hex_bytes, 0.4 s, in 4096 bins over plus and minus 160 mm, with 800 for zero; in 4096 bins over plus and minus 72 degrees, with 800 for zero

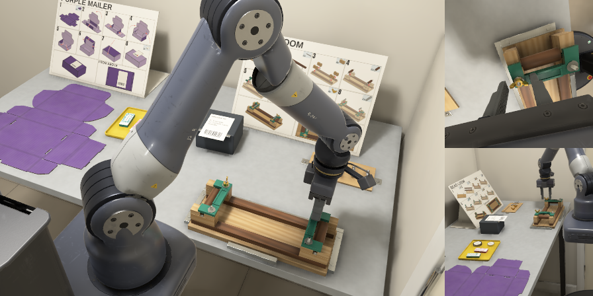R 236 697 632, 0 100 0, -39 0 -92, 39. Base. Camera 789, 1 64 77, 100 -2 0

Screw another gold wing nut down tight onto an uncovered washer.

8018007FC80A7FD250A4B800800800
